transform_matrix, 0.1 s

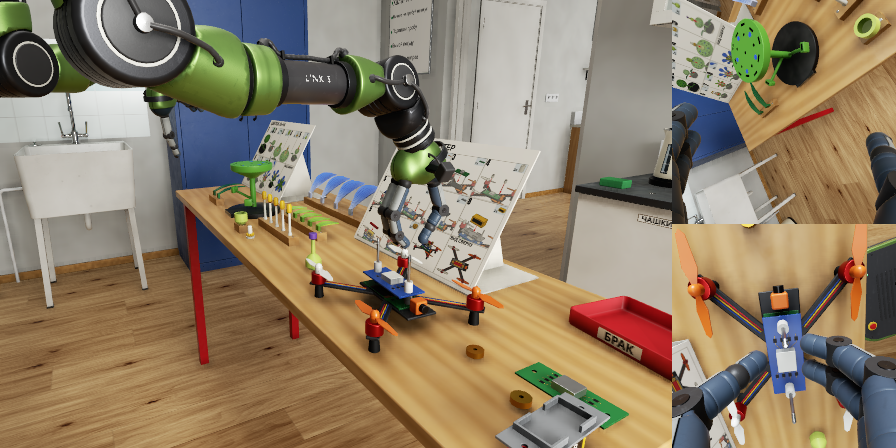R 568 -222 930, -5 1 -100, -97 24 6, 26, tips 0 -22 145, 12 21 146, -12 21 147. L 482 494 1065, 59 41 -70, -58 -39 -72, 126, tips 0 75 145, 12 -74 147, -12 -74 147. Base. Camera 47 -690 1148, 59 76 -27, 79 -62 -1
right matrix: -0.238 -0.970 -0.054 0.568 -0.971 0.238 0.014 -0.222 -0.001 0.056 -0.998 0.930; gripper: 0.026; thumb: 0.000 -0.022 0.145; index: 0.012 0.021 0.146; middle: -0.012 0.021 0.147
left matrix: 0.566 -0.576 0.590 0.482 -0.825 -0.392 0.407 0.494 -0.003 -0.717 -0.697 1.065; gripper: 0.126; thumb: 0.000 0.075 0.145; index: 0.012 -0.074 0.147; middle: -0.012 -0.074 0.147
base: 0.000 0.000 0.000

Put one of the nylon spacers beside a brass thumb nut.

right matrix: -0.238 -0.970 -0.054 0.568 -0.971 0.238 0.014 -0.222 0.000 0.056 -0.998 0.914; middle: -0.012 0.022 0.146
